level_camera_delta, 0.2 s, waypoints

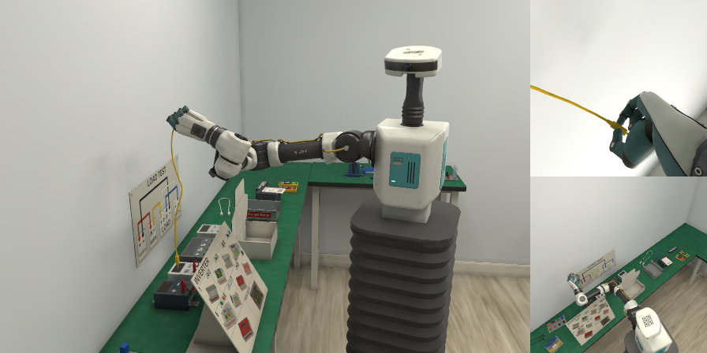R -266 261 1468, -46 -28 84, -79 -31 -53, 0, tips 18 35 106, 19 55 108, 7 45 63, -10 43 56, -22 42 51. Base. Camera 920, 0 30 96, 100 1 0

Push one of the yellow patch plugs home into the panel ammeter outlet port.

R501499498500500500501t502515492i504485489m500500501r500500500l500500500 B435492520
